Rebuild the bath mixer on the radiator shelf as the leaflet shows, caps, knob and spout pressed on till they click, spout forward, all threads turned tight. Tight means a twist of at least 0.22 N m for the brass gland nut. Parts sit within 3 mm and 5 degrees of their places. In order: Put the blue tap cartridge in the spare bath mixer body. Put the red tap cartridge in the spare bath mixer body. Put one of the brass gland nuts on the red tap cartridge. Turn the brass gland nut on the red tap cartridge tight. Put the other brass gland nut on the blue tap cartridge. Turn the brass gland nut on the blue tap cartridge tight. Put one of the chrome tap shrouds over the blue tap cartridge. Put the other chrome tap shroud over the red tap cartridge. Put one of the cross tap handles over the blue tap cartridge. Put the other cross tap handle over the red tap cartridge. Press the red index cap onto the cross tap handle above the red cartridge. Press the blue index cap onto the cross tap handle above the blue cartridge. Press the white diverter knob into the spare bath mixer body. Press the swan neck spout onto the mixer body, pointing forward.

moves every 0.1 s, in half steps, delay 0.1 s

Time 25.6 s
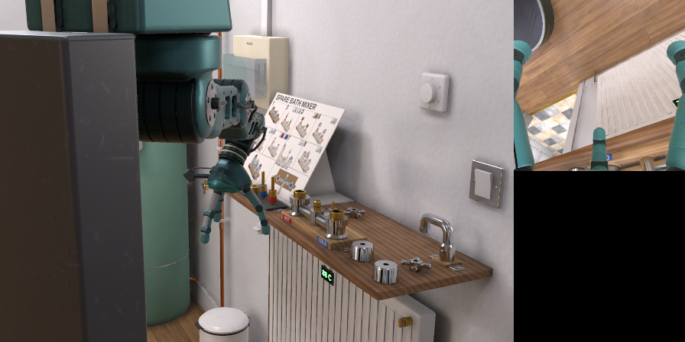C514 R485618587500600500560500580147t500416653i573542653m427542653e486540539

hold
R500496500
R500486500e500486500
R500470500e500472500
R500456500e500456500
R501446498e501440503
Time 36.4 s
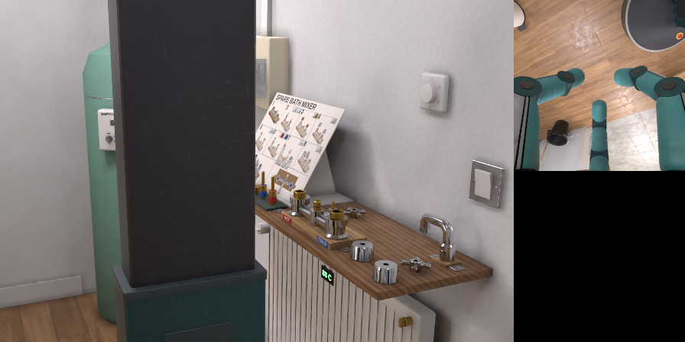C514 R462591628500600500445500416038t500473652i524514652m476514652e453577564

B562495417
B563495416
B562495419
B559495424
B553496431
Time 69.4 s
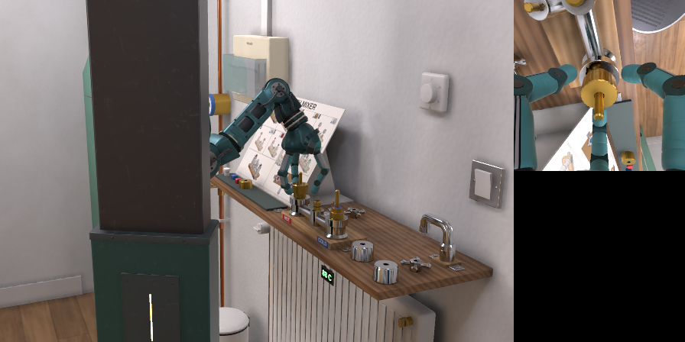C514 R528605627500600501405500533056t500464652i531518652m468518652e466581598

R462500455
R514500471
R565498498
R591500521
R579502535m510494499
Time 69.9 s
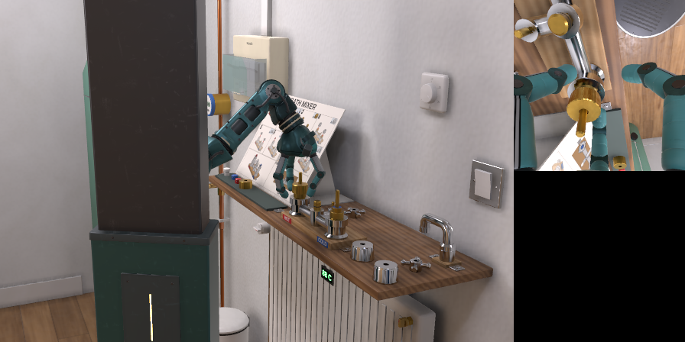C514 R526605621500600500405500531062t500464652i531518652m460523653e464581595

R525502551m512493498
R469500563m504498499
R434498564m500500501
R427498549i491495499m498501501
R441500496i489493498
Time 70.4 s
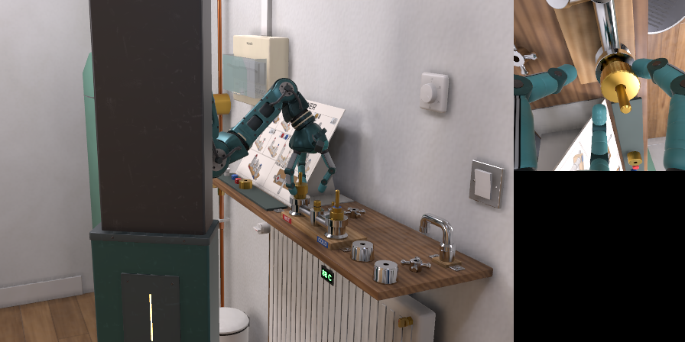C514 R531605632500600500405500531061t500464652i540523653m470517652e469580601

R462502444i496498500
R477502411i499500500
R492502411t500510499
R529498449t500511499
R566498496t500503500
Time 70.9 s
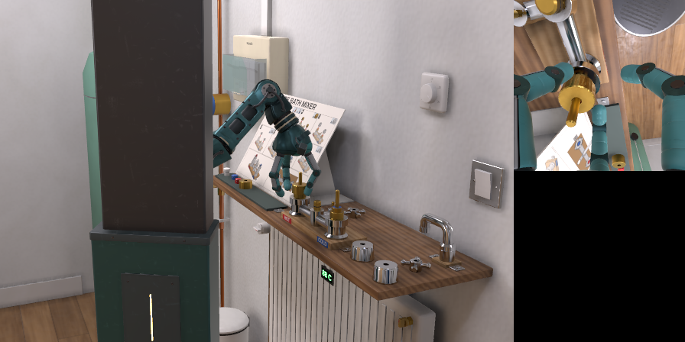C514 R523605622500600500405500531056t500462653i531518652m469518653e460581593

R591500525t500499500
R584502542t500498500i501500500m510494498
R531504551t500499500m513493497
R470500559m504498499
R430496563
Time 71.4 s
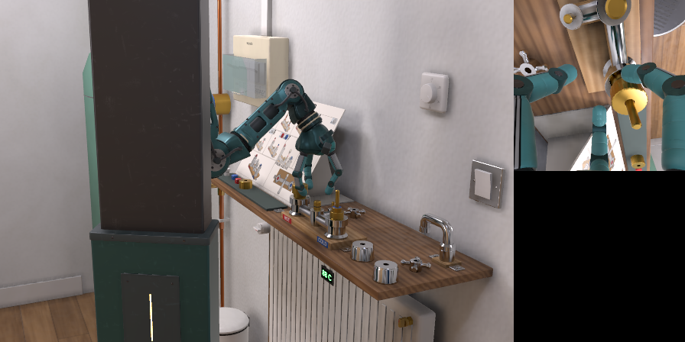C514 R537606627499600499405500532056t500464652i532519652m469518652e471580600

R423496549i491495499m499501501
R438498499i488493498
R463504447i496498499
R480504410i499500500
R494504407t500510499
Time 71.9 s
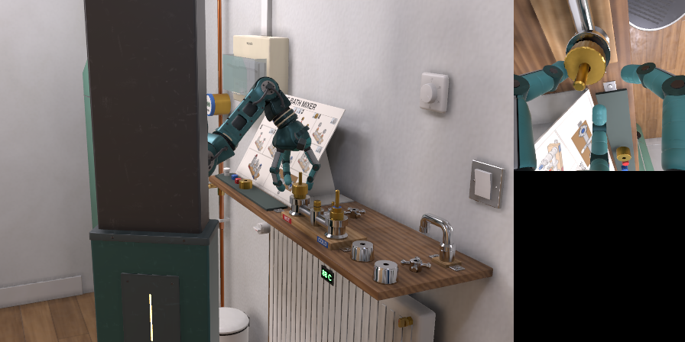C514 R523605632502600500405502531060t500455654i530517652m469518653e464581597

R527498448t500511498
R562496495t500503499
R588498526t500499500
R584502542m511494498
R533504552i501500500m513492497
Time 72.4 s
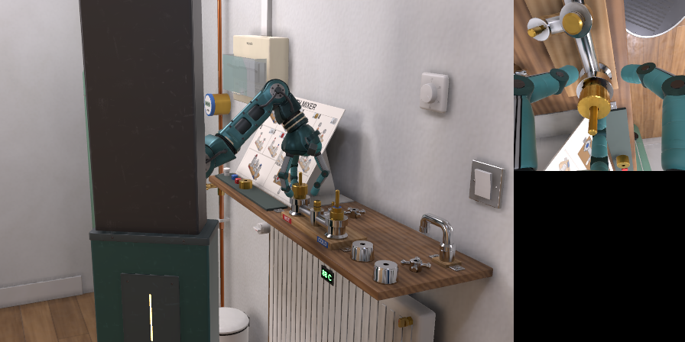C514 R530605622500600500405500531062t500465652i531518652m459524654e467581597

R475500559m504498499
R433494562m500500501
R420496550i491495499m498501501
R435500502i488493498
R460504448i495497499
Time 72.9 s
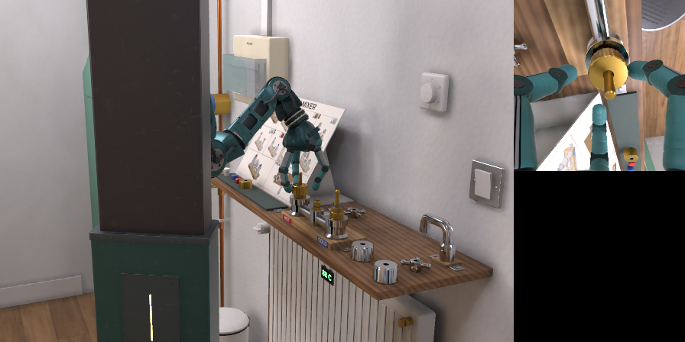C514 R527605634501600500405501531058t500464652i535520653m469518653e468580601

R480504410i499500500
R496504406t500511498
R529498447t500512498
R562496495t500503500
R588498526t500499500m504498499
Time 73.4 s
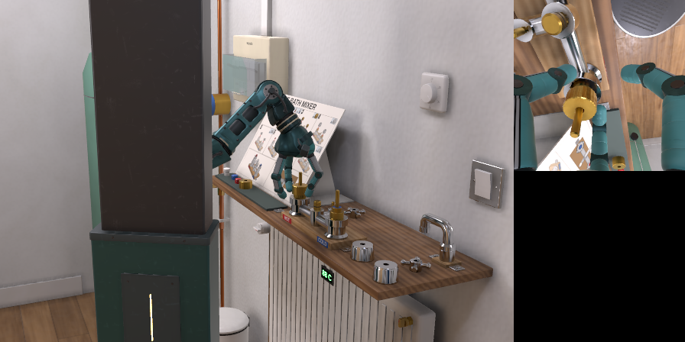C514 R524605619499600501405499531057t500465652i531518652m465520653e461581593

R575500534m512493498
R506504528t500499500m513492497
R452500518m504498499
R448496507m499500500
hold
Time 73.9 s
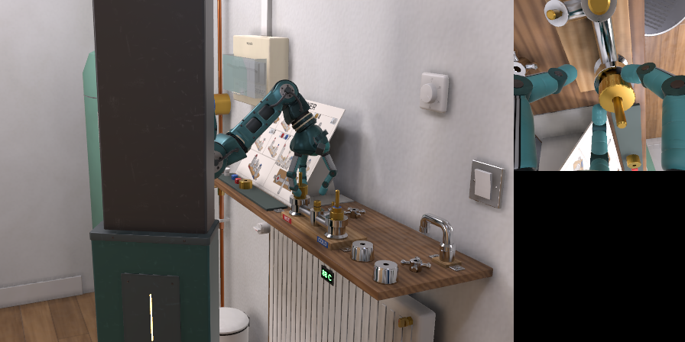C514 R532606626499600500405500532054t500464652i531518652m471517652e467581598

hold
hold
hold
hold
R500498496
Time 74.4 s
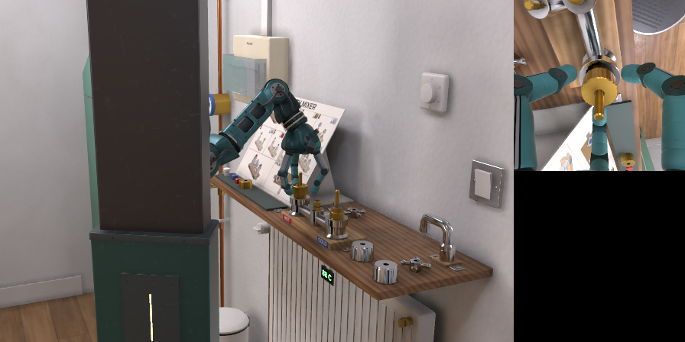C514 R528605627500600500405500532055t500464652i531518652m469518652e466581598

R501498498
hold
hold
hold
hold
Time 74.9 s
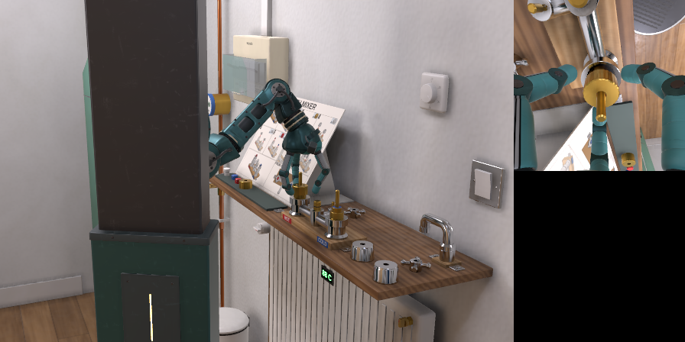C514 R529605627500600500405500532055t500464652i531518652m469518652e466581598

R468500472
R446500451
R486500460
R547498489
R587500515
